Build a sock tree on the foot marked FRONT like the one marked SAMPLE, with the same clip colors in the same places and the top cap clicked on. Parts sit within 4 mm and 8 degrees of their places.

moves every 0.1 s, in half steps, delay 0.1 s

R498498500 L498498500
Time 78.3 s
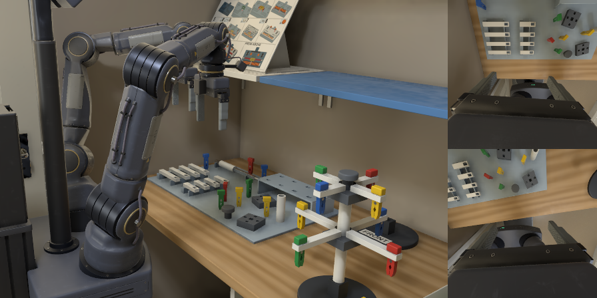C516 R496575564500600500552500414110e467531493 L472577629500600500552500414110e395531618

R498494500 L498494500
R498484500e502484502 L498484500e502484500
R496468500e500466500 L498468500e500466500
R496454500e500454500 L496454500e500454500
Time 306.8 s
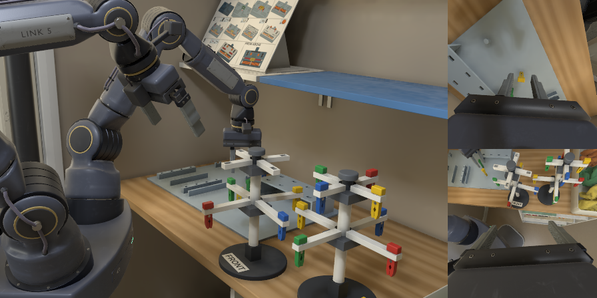C516 R483553464538583540572500431110e390515407 L518621595499600500400499500037e467514559

L498532548
L495518528
L496508514
hold
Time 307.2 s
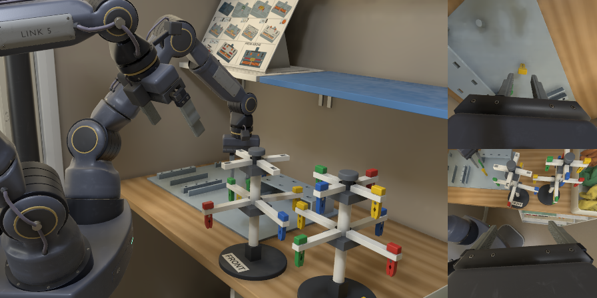C516 R483553464538583540572500431110e390515407 L517625602500600500400500500037e471517563

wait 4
L498500500
hold
Le505502493
hold
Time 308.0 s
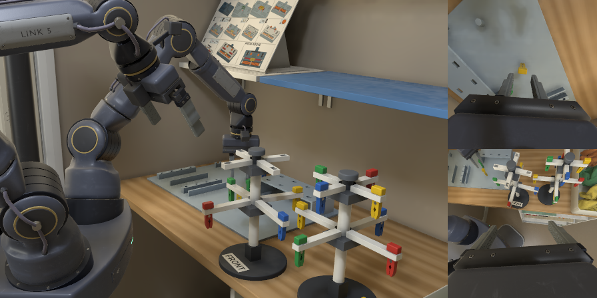C516 R483553464538583540572500431110e390515407 L517626602500600500400500500037e471517563

hold
hold
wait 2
L498518500500504500500
L496536500500508500500
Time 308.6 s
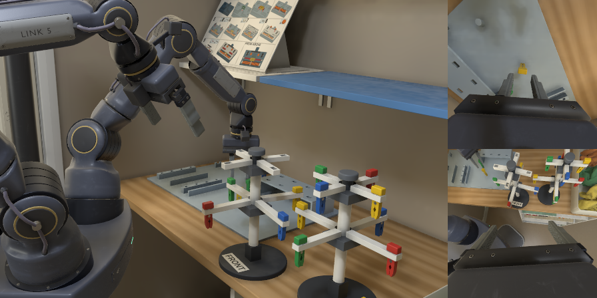C516 R483553464538583540572500431110e390515407 L517626602500600500400500500037e471517563

L496544500500508500500
L498542502
L498534500
L498524502500500498478
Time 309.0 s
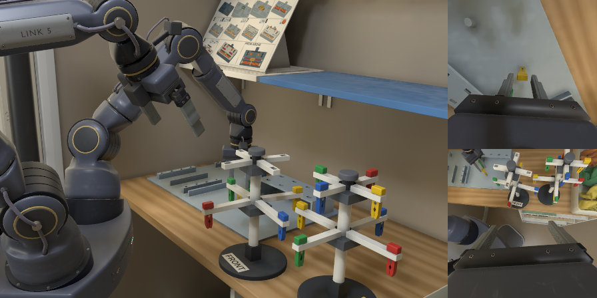C516 R483553464538583540572500431110e390515407 L517636602500600500400500504037e476522565

L498512502
L498504502
hold
hold
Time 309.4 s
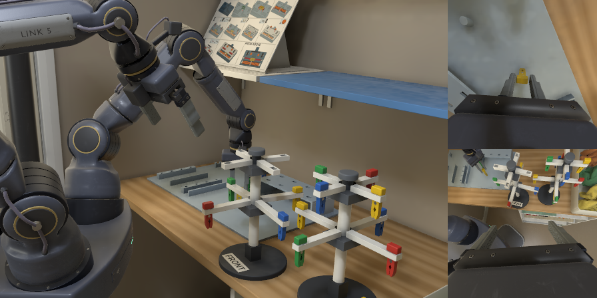C516 R483553464538583540572500431110e390515407 L517637602500600500400500504024e476522565

hold
L498496500
L496474500
L491450493e474474485
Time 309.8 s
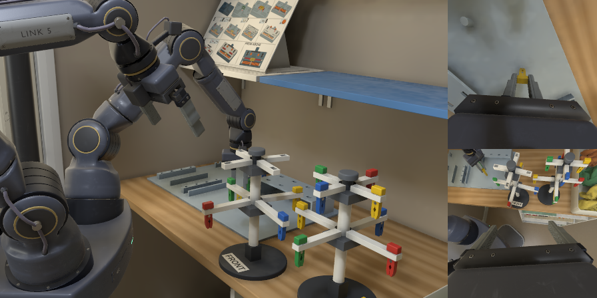C516 R483553464538583540572500431110e390515407 L517637602500600500400500504023e476522565

L479424471500498500500e451454470
L466408446500494500500e428440459
L461402423498490500500e411436455
L461408409498484500500
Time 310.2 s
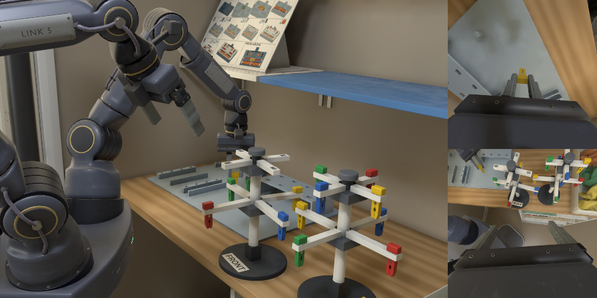C516 R483553464538583540572500431110e390515407 L513620594501600500400501502023e466513560

L463412401500480500500
L464414395500478500500
L469418392500478500500e406472477
L473420390500478500500e418482480
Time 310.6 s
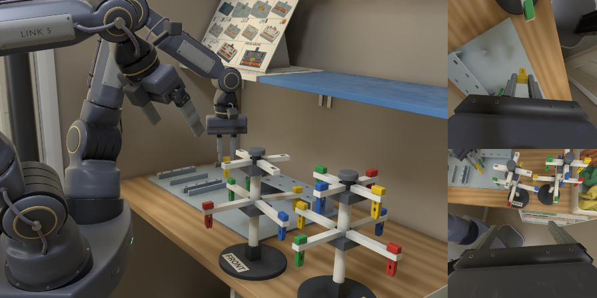C516 R483553464538583540572500431110e390515407 L506602573502600500401502488023e444502553

L479420389500480500500e432488478
L483420389500478500500e445492473
L489422388500478500500e460496461
L494424384500478500500e470500448
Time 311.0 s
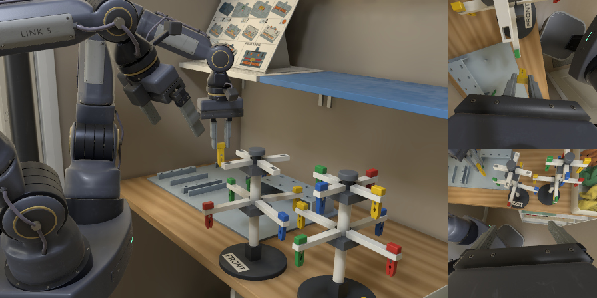C516 R483553464538583540572500431110e390515407 L502586550503600501404503473023e429499549

L500426383500480500500e483504436
L506430386500480498500e492506429
L511440391500484498500e505510428
L516456401498490500500e516514433
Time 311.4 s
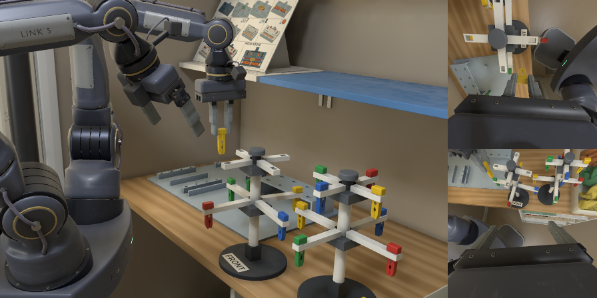C516 R483553464538583540572500431110e390515407 L503571525503600502409504459023e424500536

L517478423498494500500
L515496445
L507508473
L501510490
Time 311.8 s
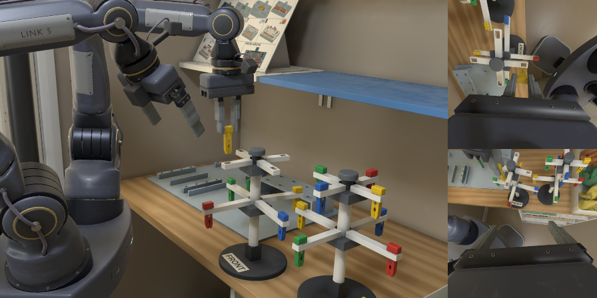C516 R483553464538583540572500431110e391515407 L507567510503600502411504456023e427502525

L500508502
hold
hold
L498498502
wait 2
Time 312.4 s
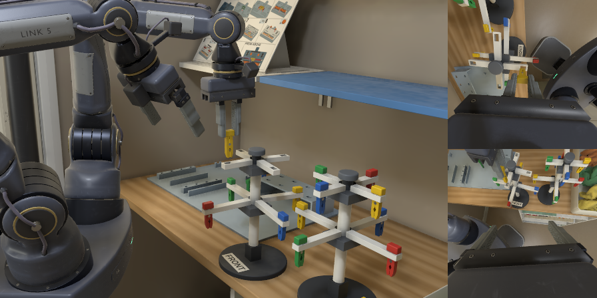C516 R483553464538583540572500431110e390515407 L507568510503600502410504456023e428503524

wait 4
L498500504
hold
hold
hold
L496500503
L494504503
L494508503498498500500
L494510503
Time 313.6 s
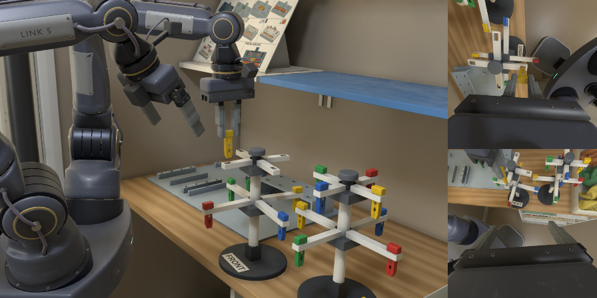C516 R483553464538583540572500431110e390515407 L507569510503600502411504455023e428503524

L496510503
L498510502
L498508502
L498508502
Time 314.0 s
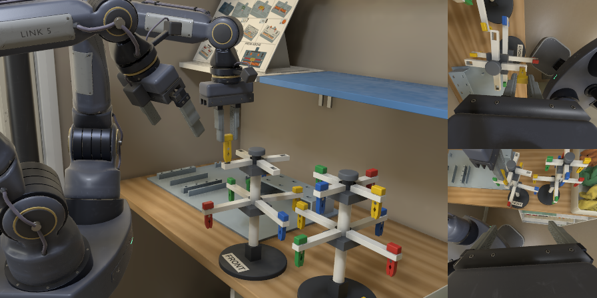C516 R483553464538583540572500431110e390515407 L506571510503600501411504455023e428503524

L498510504
L500510504
L498498502
L500496502
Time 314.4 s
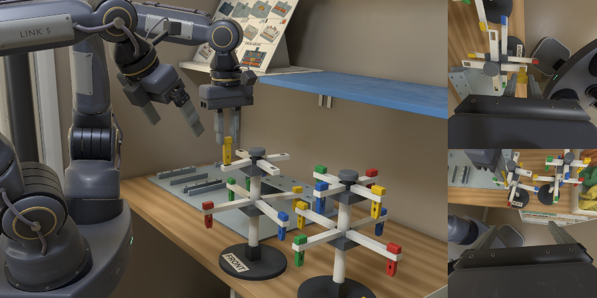C516 R483553464538583540572500431110e390515407 L506573510503600501411503455023e428503524

hold
hold
hold
hold
L498490504
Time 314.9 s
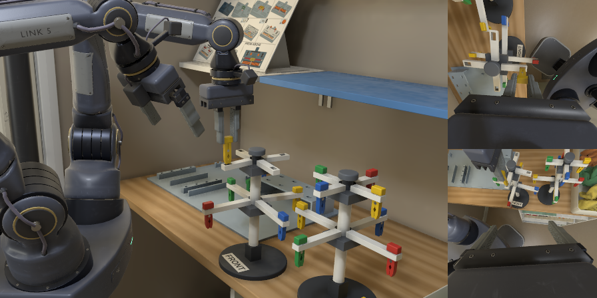C516 R483553464538583540572500431110e391515407 L506572510503600501411503455023e428503524

L498482504
hold
L498494502
hold
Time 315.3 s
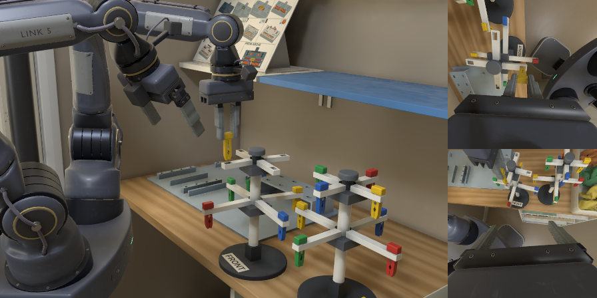C516 R483553464538583540572500431110e391515407 L506570510503600501411504455023e428502525

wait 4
L498502502500500498500
L498506502
L496510502498502498500
L496510502
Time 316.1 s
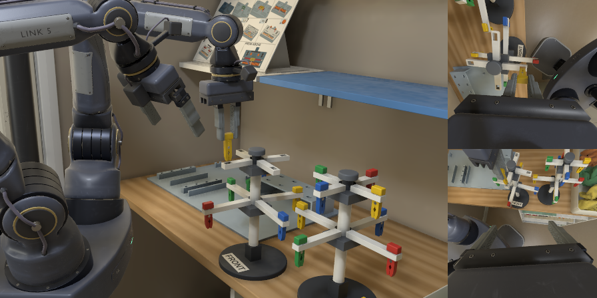C516 R483553464538583540572500431110e390515407 L506571510504600501411504455023e428503525

L498510502
L500512502
L498512502
L498510504
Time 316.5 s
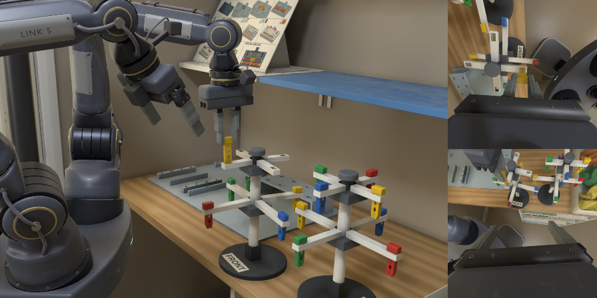C516 R483553464538583540572500431110e390515407 L506573510505600501411504456023e428502525

L498506504
L498504504
hold
hold
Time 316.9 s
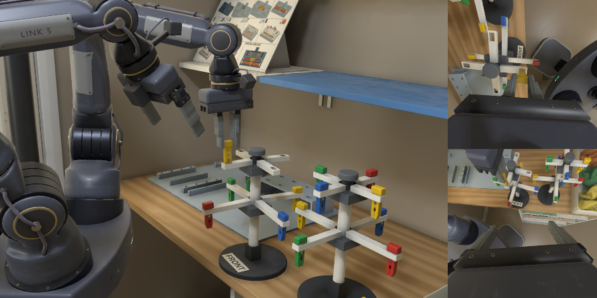C516 R483553464538583540572500431110e390515407 L506575510505600501411504456023e428502525

hold
L500520502
L500540502
L500544502e508506481
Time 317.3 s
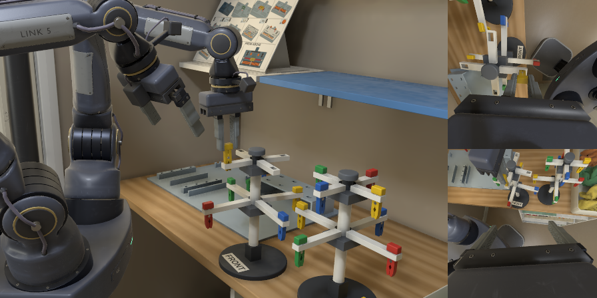C516 R483553464538583540572500431110e390515407 L507579510504600501411504456023e429503524

L500534502500500498510
L498518502
L498506504500500500500
hold
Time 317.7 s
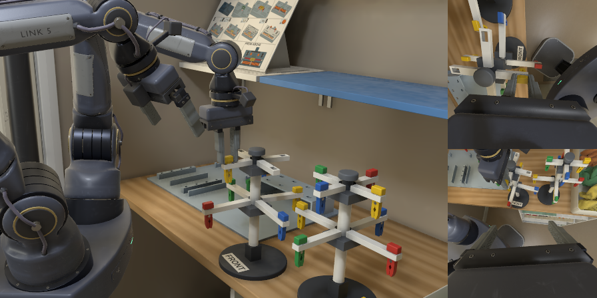C516 R483553464538583540572500431110e390515407 L507584510505600501411505455030e429503522

hold
hold
L498494502
L496478502
L495460505
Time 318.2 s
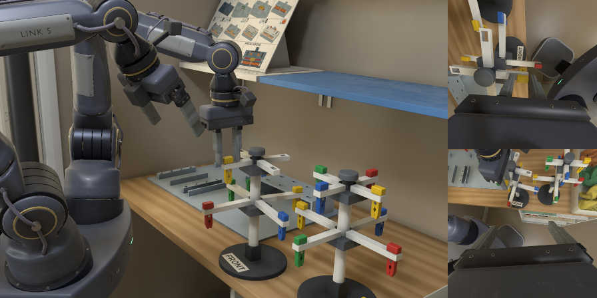C516 R483553464538583540572500431110e390515407 L507584510505600501411505455033e429503522

L489464521
L483480540
L475506572496496500500e476488550
L470526597492492497500e474486569
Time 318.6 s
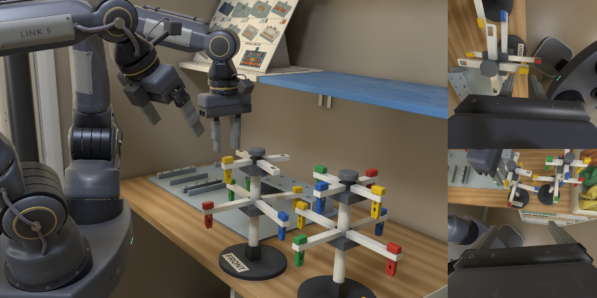C516 R483553464538583540572500431110e390515407 L505577514505600501411505455033e427502527

L475542612487486494500e478486586
L484548617481482490500e484490597
L496552618479478489500e492496598
L502552615479478487503e501502595
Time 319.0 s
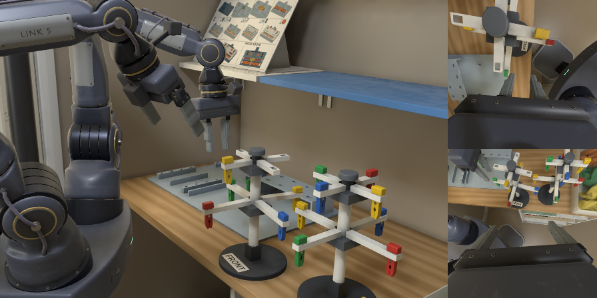C516 R483553464538583540572500431110e391515407 L501585535509599492415504447033e422499544

L512552618479478487500e509508596
L517550613480478485500e515514590
L519542595485482488500e521512557
L519532577489486489500e530506518
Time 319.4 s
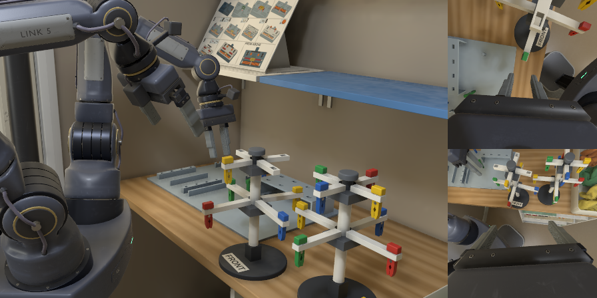C516 R483553464538583540572500431110e390515407 L503596559520596479425501434036e423501564

L518528567489486491500e546500487
L520528569489488491500e566502472
L525532577491488491500e590508468
L530536586491488491500e610522477
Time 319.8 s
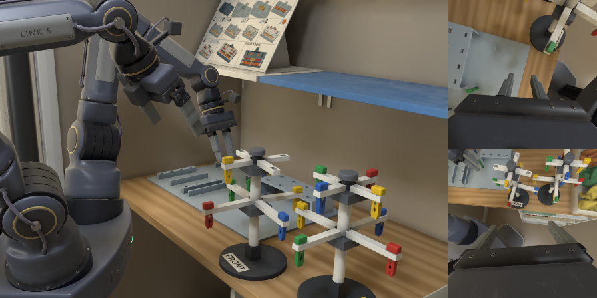C516 R483553464538583540572500431110e390515407 L508603575530591473432500426036e438502563

L537542597495492493500e619536498
L542546606498496496500e616552524
L545548612e603560549
L545548614e592570557
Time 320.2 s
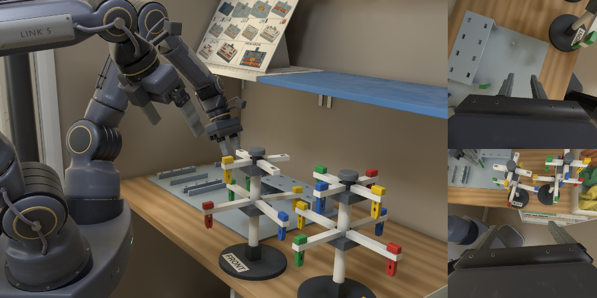C516 R483553464538583540572500431110e390515407 L515611593535589471436500423036e456508564

L542544604e578570556
L536538591e562570552
L525532574e545558544
L514524554e528544534
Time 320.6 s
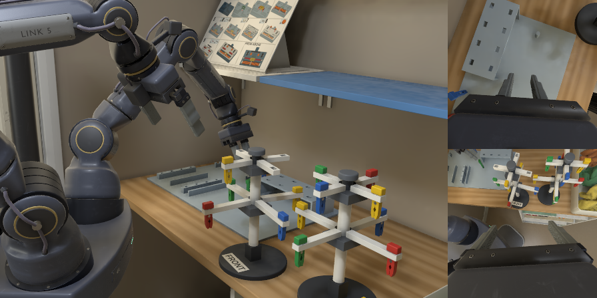C516 R483553464538583540572500431110e390515407 L524620614535589471436500423036e473523575

L504514533500498498500e516524522
L498508516
L497504506
hold
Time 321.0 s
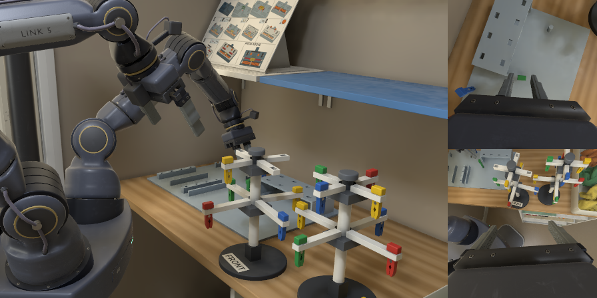C516 R483553465538583540572500431110e390515407 L526624622536589471436500423036e477529580

hold
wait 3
L498498500
L498498498
hold
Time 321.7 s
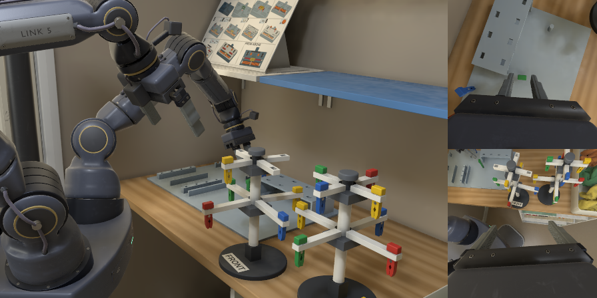C516 R483553464538583540572500431110e390515407 L526625622536589472437501423036e477529580

hold
hold
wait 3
L498518502500502500500
L498536502
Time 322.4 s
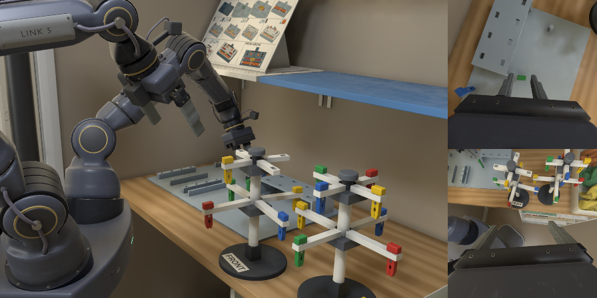C516 R483553464538583540572500431110e390515407 L526625622536589472436501423036e477529580

L498544502498502502500
L498540500
L498534500
L498524500500500498479
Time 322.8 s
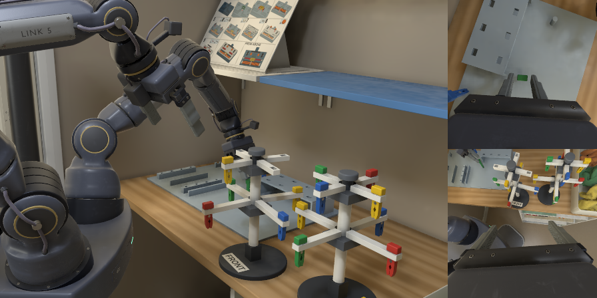C516 R483553464538583540572500431110e390515407 L526634622534589470435499424036e480534583

L498512502
hold
hold
L498498500
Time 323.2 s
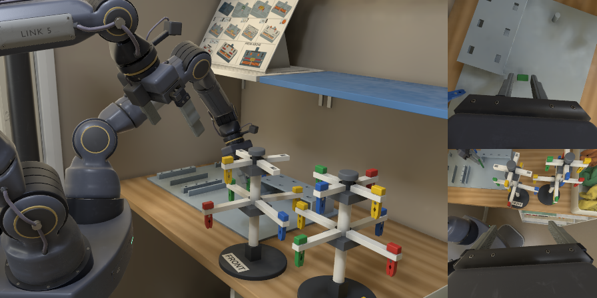C516 R483553464538583540572500431110e390515407 L526636622535589470435500424024e480535584

hold
L498496500
L496482498
L495468493
